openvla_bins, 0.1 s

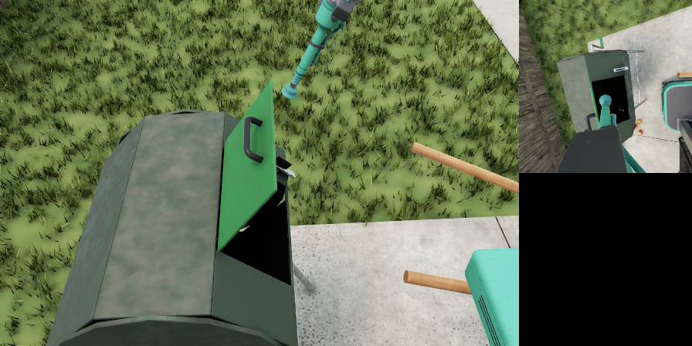R 58 -156 927, -36 65 67, 93 25 26, 40. Camera 1193, -6 -70 -71

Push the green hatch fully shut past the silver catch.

116 122 121 129 131 126 255
